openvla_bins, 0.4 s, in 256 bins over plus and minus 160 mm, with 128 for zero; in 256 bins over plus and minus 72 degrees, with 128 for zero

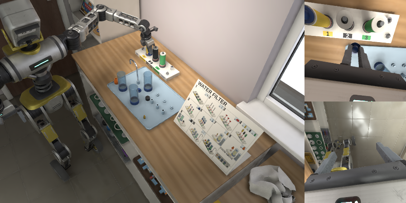R -610 112 993, 0 67 74, -67 55 -50, 110. L -14 -346 1596, 18 58 79, 49 65 -59, 18. Base. Camera 1111, 0 -67 -74

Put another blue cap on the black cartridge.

128 128 128 128 128 128 255 153 76 136 128 133 133 19 128 128 128
